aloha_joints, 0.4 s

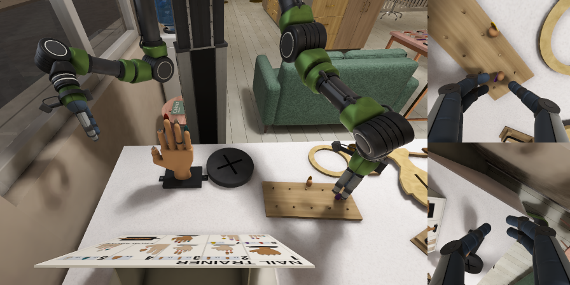R joints 59 -7 126 51 -99 120, 353 -450 173, 20 7 -98, -92 -33 -21, 25, tips 0 -22 146, 12 21 147, -12 21 147. L joints -1 43 41 -29 -98 -64, 688 244 66, 6 -12 -99, -42 90 -14, 32, tips 0 25 145, 12 -24 146, -12 -24 147. Torso joints 787. Camera 920 -194 584, -70 16 -69, 26 97 -3
[-0.020, 0.754, 0.712, -0.503, -1.709, -1.122, 0.25, 0.000, 0.025, 0.145, 0.012, -0.024, 0.146, -0.012, -0.024, 0.147, 1.028, -0.114, 2.200, 0.899, -1.735, 2.095, 0.20, 0.000, -0.022, 0.146, 0.012, 0.021, 0.147, -0.012, 0.021, 0.147, 0.787]

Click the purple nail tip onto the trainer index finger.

[-0.022, 0.830, 0.485, -0.499, -1.586, -1.052, 0.19, 0.000, 0.021, 0.145, 0.012, -0.020, 0.146, -0.012, -0.020, 0.147, 1.028, -0.114, 2.200, 0.899, -1.735, 2.095, 0.20, 0.000, -0.022, 0.146, 0.012, 0.021, 0.147, -0.012, 0.021, 0.147, 0.787]
